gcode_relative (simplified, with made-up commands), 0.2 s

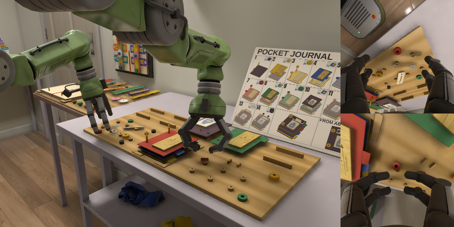R 416 -119 848, -30 -17 -94, 49 -87 0, 28, tips 18 -22 131, 18 22 131, -18 21 130, -18 -22 130. L 360 266 854, 18 -14 -97, 60 80 0, 121, tips 18 68 147, 18 -68 146, -18 -68 147, -18 68 146. Base. Camera -100 -529 1183, 66 68 -33, 71 -70 -2

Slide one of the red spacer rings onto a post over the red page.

T1 G91 G1 X0.0 Y0.0 Z0.0 A0.0 B0.0 C0.0 S28.4
T2 G91 G1 X0.6 Y-0.3 Z0.7 A0.0 B0.0 C0.0 S120.9
